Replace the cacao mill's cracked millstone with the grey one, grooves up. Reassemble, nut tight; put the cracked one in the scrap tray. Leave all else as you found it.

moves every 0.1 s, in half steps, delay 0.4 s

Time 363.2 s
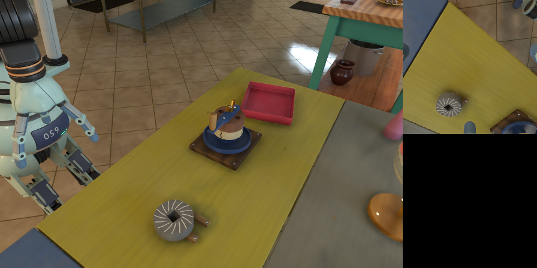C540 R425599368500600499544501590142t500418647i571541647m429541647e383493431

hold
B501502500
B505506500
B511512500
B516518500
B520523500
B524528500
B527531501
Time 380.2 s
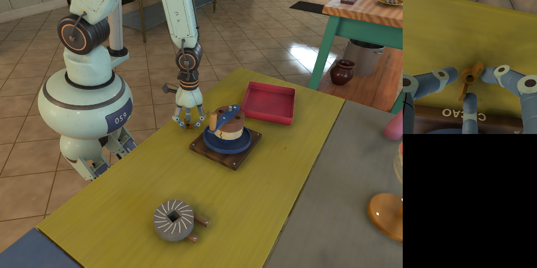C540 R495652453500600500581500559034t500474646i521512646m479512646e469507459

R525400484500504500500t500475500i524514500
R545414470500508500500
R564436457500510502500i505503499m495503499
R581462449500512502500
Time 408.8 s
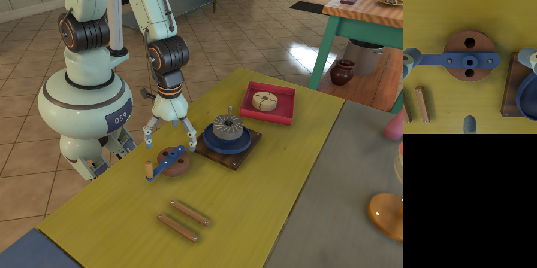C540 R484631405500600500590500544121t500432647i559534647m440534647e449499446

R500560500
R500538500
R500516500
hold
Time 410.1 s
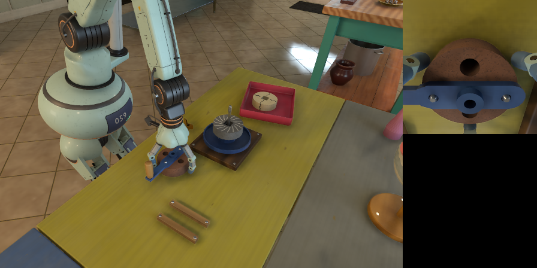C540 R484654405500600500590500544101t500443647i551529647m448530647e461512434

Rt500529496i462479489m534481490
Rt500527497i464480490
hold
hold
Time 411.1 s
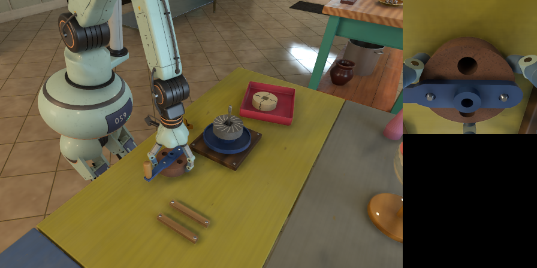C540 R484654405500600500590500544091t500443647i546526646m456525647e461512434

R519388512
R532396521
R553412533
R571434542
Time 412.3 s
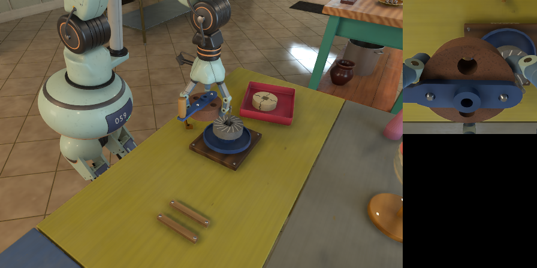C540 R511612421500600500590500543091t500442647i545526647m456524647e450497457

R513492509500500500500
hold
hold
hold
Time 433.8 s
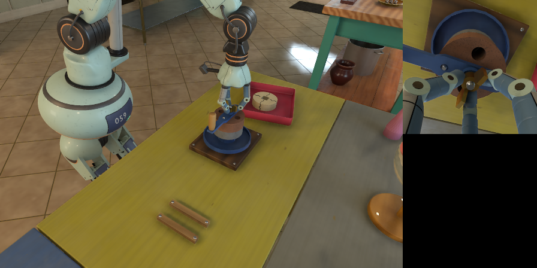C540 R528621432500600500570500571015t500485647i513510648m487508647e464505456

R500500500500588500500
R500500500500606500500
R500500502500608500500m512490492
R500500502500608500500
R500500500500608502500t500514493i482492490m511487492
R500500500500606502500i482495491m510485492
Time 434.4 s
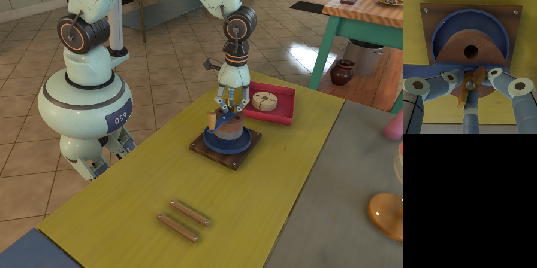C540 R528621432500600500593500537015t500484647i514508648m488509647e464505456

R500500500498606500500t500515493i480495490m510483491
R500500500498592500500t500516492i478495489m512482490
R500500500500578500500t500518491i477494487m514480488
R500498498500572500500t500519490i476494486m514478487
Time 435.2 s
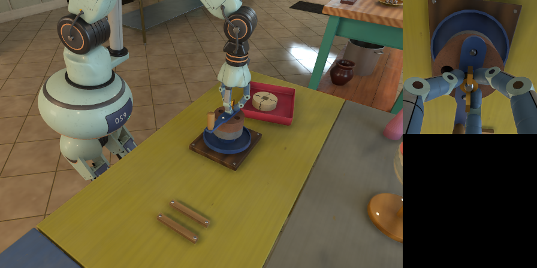C540 R528621432500600500548500412015t500484647i514505647m491513646e464505456

R494498503500536500500t501521489i483497491
R494498503498528502500
R495498506498526502500
R495498506498526502500
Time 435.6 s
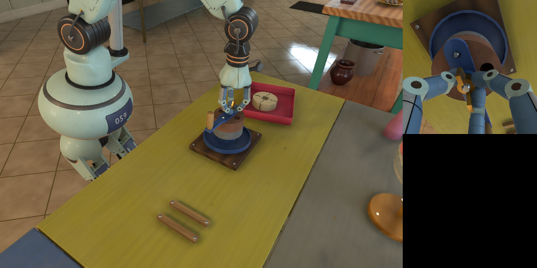C540 R529621431500600501501501400014t500482648i510505646m496515644e464505456

R495498506498528500500
R495498506498528500500t501522489i482498491
R495498506498528502500t501522489
R497498506498528502500t501522488i481499490m502470491
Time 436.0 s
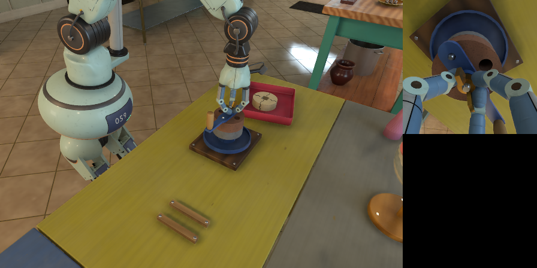C540 R528621431500600501482501402014t500482648i510505646m496516644e464505456

R497498506498528502500t502522488i480499490
R500500502500494500500t502522488
Rt502522488i479500489
Rt502522488i479499489
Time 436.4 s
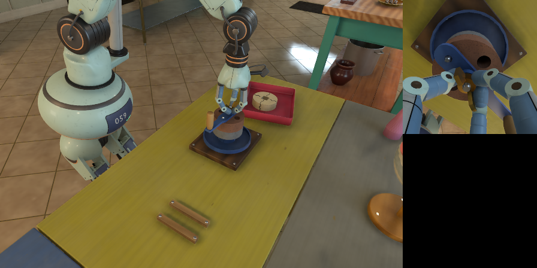C540 R528621431500600501465501406015t500482648i511505646m498517643e464505456

Rt502522488i480499490m502471491
Rt502522488
R500500500500500500500t502522488
Rt502522488
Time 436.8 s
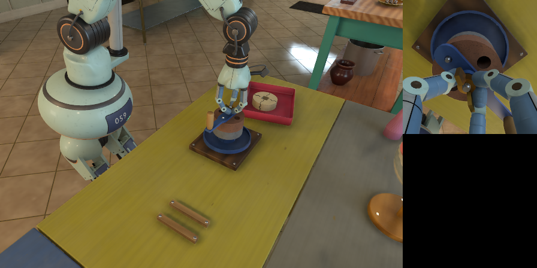C540 R528621431501600502467502406014t500483648i510506646m497516644e464505455

R500500502t502522488i481499490
Rt502523488
R500500500500500500500t502523488i481500491
Rt502523488
Rt502523488
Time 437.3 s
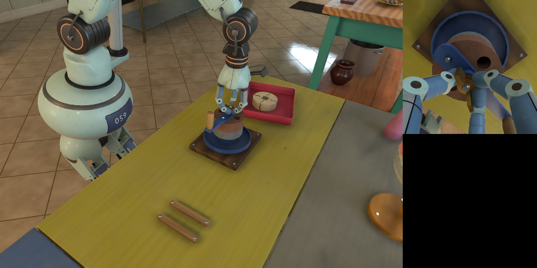C540 R528621431501600503468503405013t500482648i510506646m497515644e464505455

Rt502523487i483497491
Rt502520490i487489490m505480493
R500500502494496501500t500508497i495495497m502493498
R498500504490482503500t500499500i501501500m499500500
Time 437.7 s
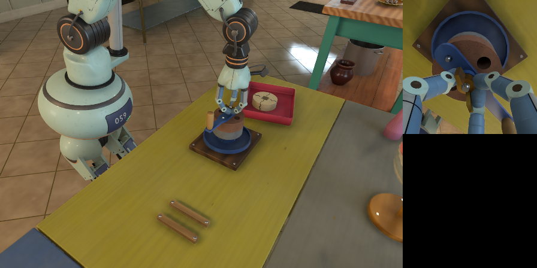C540 R528621431501600504470504405013t500482648i506509645m496514644e464505455

R498500504492472501500t500497500i503502500m497501500
R498498504498466502500t500496500i504502500m496502500
R498490502500474500500t500488499i516506500m484505501
R500478500500486500500t500478499i530512500m470508502
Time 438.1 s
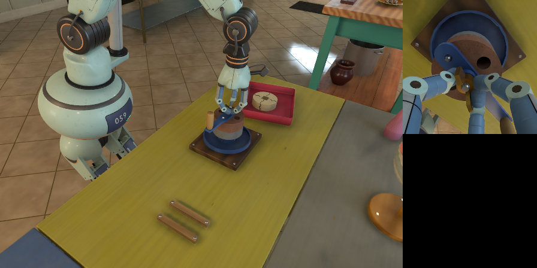C540 R528621431501600501474501404015t500481648i507509645m495515644e464505455

R500452500500486500500t500479499i528512500m472507502
R500428502500482500500t500487499i517507501m478505501
R487414509500476500500t500496499i506502500m491501500
R472410520500470502500t500498499i503501500m496500500
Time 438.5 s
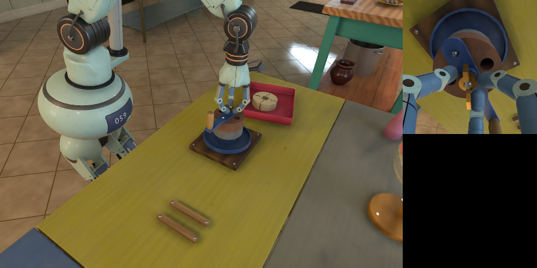C540 R528620431500600499494499400033t500472648i517514646m485519645e464505456

R453418534500466502500t500486500i512507500m488505500
R438434545500464500500t500475500i522512500m478512500
R434444548502466500500t500466500i525514501m474514501
R436452545502470502500t500477499i521512499m479512499
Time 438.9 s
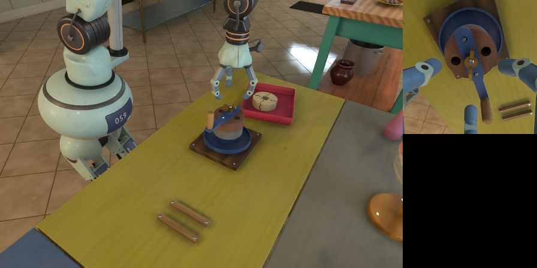C540 R526604433500600499510499400075t500455647i539523646m461524646e457500459

R453468532502478502500t500489499i512507499
R472480520500486502500
R487490511500492502500
hold
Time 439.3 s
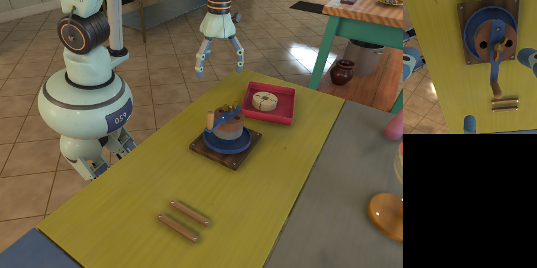C540 R513590443501600499535499406132t500423647i563536648m436537648e440491466

hold
hold
hold
hold
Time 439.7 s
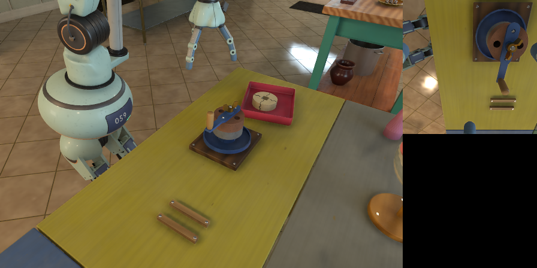C540 R508586447500600499544499410142t500418647i571541646m429541646e431489469

hold
hold
hold
hold
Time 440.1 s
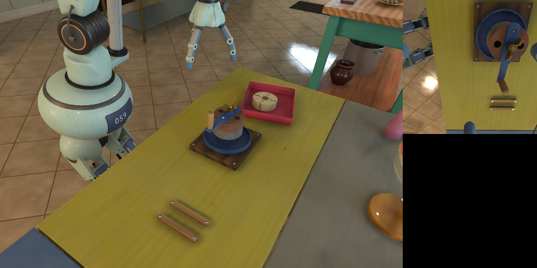C540 R508586446500600499544499410142t500418647i571541647m429541646e431489469

hold
hold
hold
hold
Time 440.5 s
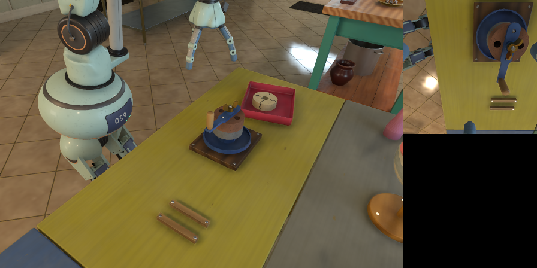C540 R508586446500600499544499410142t500418647i571541647m429541646e431489469

done
